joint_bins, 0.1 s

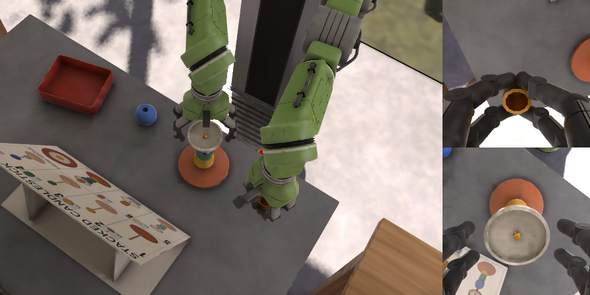R joints -31 16 70 21 128 137 38, 530 70 182, 0 0 -100, -51 86 0, 85, tips 18 -50 147, 18 51 147, -18 51 147, -18 -51 147. L joints 7 27 61 22 56 -143 115, 624 266 215, 0 0 -100, -41 -91 0, 0, tips 20 6 146, 18 -8 146, -18 -7 146, -18 9 146. Torso joints 722. Base. Camera 972 307 1073, -42 -18 -89, -49 87 5

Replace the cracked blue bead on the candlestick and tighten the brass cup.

128 127 124 131 131 124 131 134 128 131 128 128 125 128 128 125 128 128 131 128 128 128 128 128 128 128 128 0 128 128 128 128 128 128 128 128 128 128 128 128 128 128 128 128
